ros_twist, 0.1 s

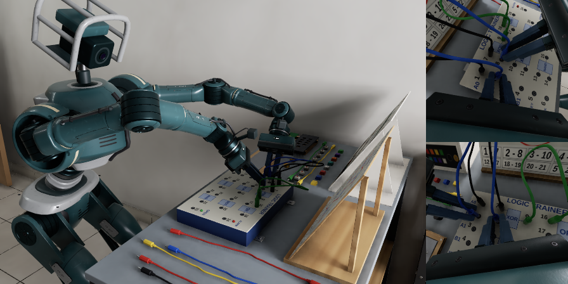R 570 50 77, 67 15 -73, 22 -97 0, 11. L 590 110 75, -5 -67 -74, -100 8 0, 12. Base. Camera 742 -1000 600, -27 89 -36, 96 30 0

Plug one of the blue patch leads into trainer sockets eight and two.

right_twist: {linear: {x: 0.003, y: -0.003, z: -0.014}, angular: {x: 0.00, y: 0.00, z: 0.00}}
right_gripper: {position: 0.000}
left_twist: {linear: {x: 0.001, y: 0.004, z: -0.006}, angular: {x: 0.00, y: 0.00, z: 0.00}}
left_gripper: {position: 0.000}
cmd_vel: {linear: {x: 0.000, y: 0.000}, angular: {z: 0.00}}
